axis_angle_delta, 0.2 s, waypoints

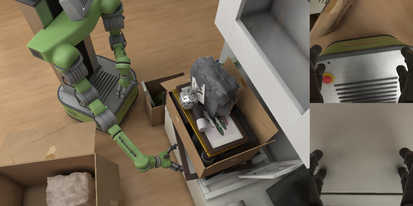R 713 -230 259, 64 62 -45, -71 71 -2, 126, tips 18 -72 147, 18 72 147, -18 75 146, -18 -73 146. L 249 -1 348, 3 -3 -100, -16 -99 3, 126, tips 18 74 147, 18 -74 147, -18 -74 147, -18 74 147. Camera 831 -764 1806, -23 45 -86, 90 44 -1

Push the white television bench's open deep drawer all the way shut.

right position: 0.5 0.7 0.3; rotation: -1.00 0.04 0.04 0.6; thumb: 0.0 -0.2 0.0; index: 0.0 0.2 0.0; middle: 0.0 -0.6 0.3; ring: 0.0 0.4 0.3
left position: 0.0 0.1 0.0; rotation: -0.76 -0.17 0.62 0.2
